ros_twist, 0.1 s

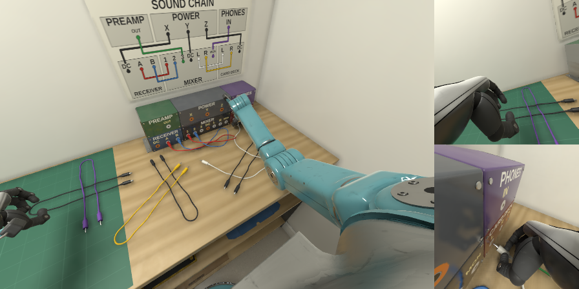R 646 -459 9, 42 15 -90, -1 -99 -17, 0, tips 18 35 107, 19 55 109, 6 46 63. L 525 242 119, 38 -28 -88, -90 -32 -29, 12, tips 17 -28 107, 17 -66 108, 6 -44 74. Base. Head -31 45. Camera 151 -42 512, 61 -36 -71, -52 -86 0

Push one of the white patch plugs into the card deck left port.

right_twist: {linear: {x: 0.015, y: -0.001, z: 0.000}, angular: {x: 0.00, y: 0.00, z: 0.00}}
right_gripper: {position: 0.000}
right_thumb: {thumb_x: 0.000, thumb_y: 0.000, thumb_z: 0.000}
right_index: {index_x: 0.000, index_y: 0.000, index_z: 0.000}
right_middle: {middle_x: 0.000, middle_y: 0.000, middle_z: 0.000}
left_twist: {linear: {x: 0.000, y: 0.000, z: 0.000}, angular: {x: 0.00, y: 0.00, z: 0.00}}
left_gripper: {position: 0.012}
left_thumb: {thumb_x: 0.000, thumb_y: 0.000, thumb_z: 0.000}
left_index: {index_x: 0.000, index_y: 0.000, index_z: 0.000}
left_middle: {middle_x: 0.000, middle_y: 0.000, middle_z: 0.000}
cmd_vel: {linear: {x: 0.000, y: 0.000}, angular: {z: 0.00}}
head: {pan: 0.00, tilt: 0.00}
